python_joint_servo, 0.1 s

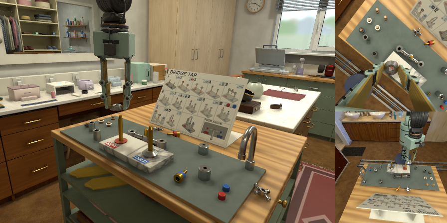R joints 5 41 101 2 38 -39, 812 -61 1043, 1 2 -100, 54 -84 -1, 52. Torso joints 233. Camera 323 -681 1257, 75 59 -30, 63 -78 4
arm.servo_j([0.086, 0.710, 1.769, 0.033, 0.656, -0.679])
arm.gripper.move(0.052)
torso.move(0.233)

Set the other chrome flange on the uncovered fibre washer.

arm.servo_j([0.111, 0.715, 1.783, 0.012, 0.636, -0.644])
arm.gripper.move(0.042)
